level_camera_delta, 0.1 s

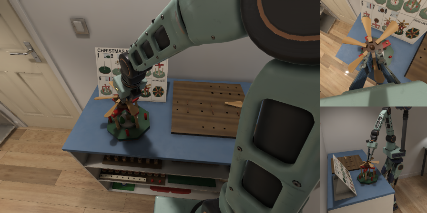R -147 457 460, -30 86 40, 80 0 60, 13. Base. Head 5 48. Camera 681, 0 74 67, 100 0 0

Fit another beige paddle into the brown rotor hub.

R500512500499500499487 B500500500 E500500
